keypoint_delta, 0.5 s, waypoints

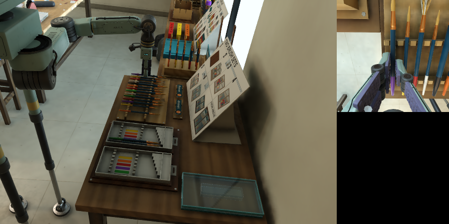R -46 679 1188, 0 100 0, -6 0 -100, 8. Base. Camera 1517, 6 61 79, 100 -10 0

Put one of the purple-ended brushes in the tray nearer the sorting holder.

R500480496499500493500500508
